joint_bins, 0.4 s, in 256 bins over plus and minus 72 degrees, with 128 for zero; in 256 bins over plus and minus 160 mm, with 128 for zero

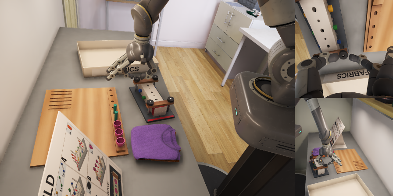R joints 12 35 -10 114 1 37 -58, 523 -171 86, 0 0 -100, 94 33 0, 27, tips 0 -26 158, 30 124 157, 0 24 161, -30 124 157. Torso joints 773. Camera 367 574 588, 10 -77 -62, -96 -23 14

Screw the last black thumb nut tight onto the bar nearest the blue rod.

144 127 147 129 107 127 63 46 128 128 128 128 128 128 128 128 128 128 128 128 128
